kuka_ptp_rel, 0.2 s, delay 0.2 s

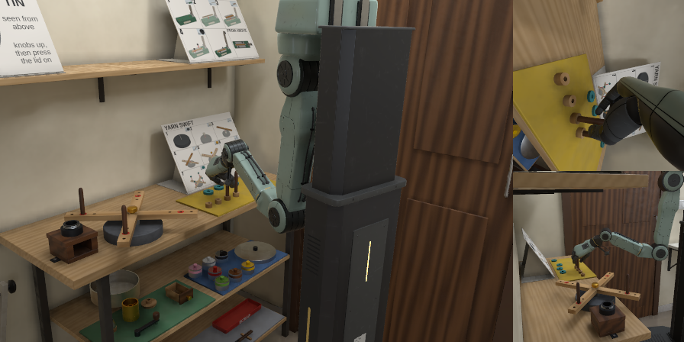R joints 7 0 115 -10 -62 -46, 611 -121 896, 28 -62 -74, 91 41 0, 14, tips 20 33 149, 21 80 150, 8 52 90, -14 49 79. Torso joints 660. Base. Camera -822 855 1504, 75 -59 -30, -61 -79 2

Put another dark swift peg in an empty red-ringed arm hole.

GRIP(5.9)
SET_thumb({thumb_x 0.0, thumb_y 3.0, thumb_z 0.0})
SET_index({index_x 0.0, index_y -4.0, index_z 0.0})
